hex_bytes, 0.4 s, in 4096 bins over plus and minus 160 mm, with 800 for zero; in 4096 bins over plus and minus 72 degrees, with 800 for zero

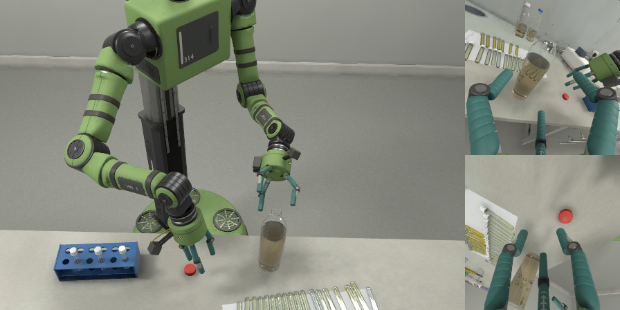R -62 975 612, 24 96 -17, -88 29 38, 56. L 117 912 743, -17 19 -97, -58 -82 -6, 102. Camera 1962, 1 70 71, 100 -2 0

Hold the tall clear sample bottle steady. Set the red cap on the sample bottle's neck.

7D49758C56AE7DB8EF7487697038FC8088317BA000
